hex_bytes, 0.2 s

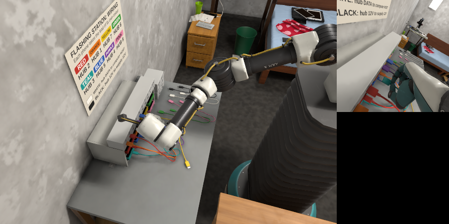R -91 826 594, -22 97 5, 24 0 97, 0, tips 17 38 107, 20 53 109, 7 44 64, -10 42 57, -22 42 52. Base. Camera 1768, 0 76 65, 100 0 0

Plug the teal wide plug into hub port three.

84180781184A83F7D2FEA8008008008097F3801800800800800800800800800800800800800
